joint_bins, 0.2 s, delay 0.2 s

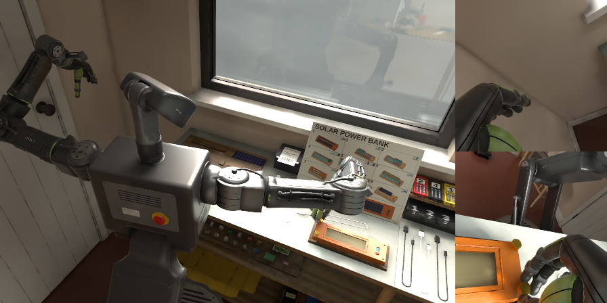R joints 80 80 -103 74 118 -99 -143, 294 -511 50, -3 1 -100, -70 71 3, 7, tips 14 37 124, 24 63 125, 6 56 125, -10 40 65, -21 39 58. L joints 108 83 -65 102 89 -97 18, 402 445 394, 0 0 -100, -100 0 0, 96, tips 15 12 123, 21 -106 124, 4 -106 125, -13 -107 122, -28 -104 102. Torso joints 390. Base. Camera -596 -346 1006, 77 17 -62, 24 -97 3

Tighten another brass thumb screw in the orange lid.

120 152 130 145 151 173 179 0 128 128 128 128 128 128 128 128 128 128 128 127 128 128 127 128 128 128 128 128 128 128 255 128 128 128 128 128 128 128 128 128 128 128 128 128 128 128 128 128 128 128
